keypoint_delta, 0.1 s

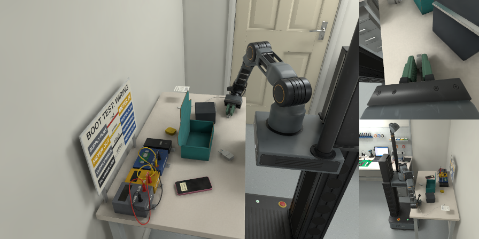R 255 838 1287, -39 45 -81, -90 1 44, 15. Base. Camera 1682, -2 56 83, 100 4 0

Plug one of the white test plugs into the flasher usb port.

R500487502487502509513502496 B500500500
